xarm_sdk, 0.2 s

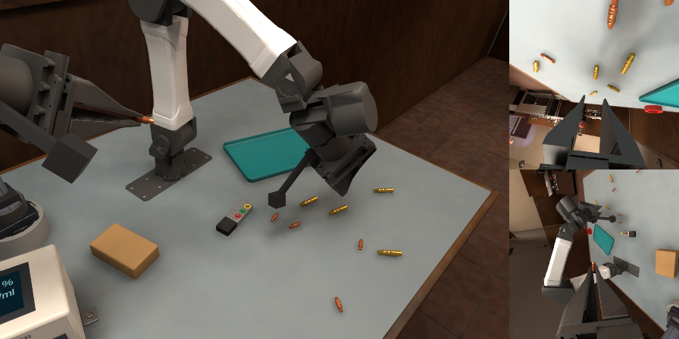R 285 79 324, 0 86 -51, 9 -51 -86, 6. L 392 420 70, 31 59 -75, -89 46 -1, 30. Camera 584 -111 527, -46 64 -62, 79 62 5
right.set_servo_cartesian([285.1, 78.9, 324.0, -120.7, -4.4, 2.4])
right.set_gripper_position(69)
left.set_servo_cartesian([392.0, 420.1, 69.9, -179.5, 41.5, -116.9])
left.set_gripper_position(345)

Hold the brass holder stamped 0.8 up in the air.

right.set_servo_cartesian([284.9, 79.1, 324.1, -120.7, -4.5, 2.4])
right.set_gripper_position(18)
left.set_servo_cartesian([396.0, 432.5, 46.8, -180.3, 41.5, -112.8])
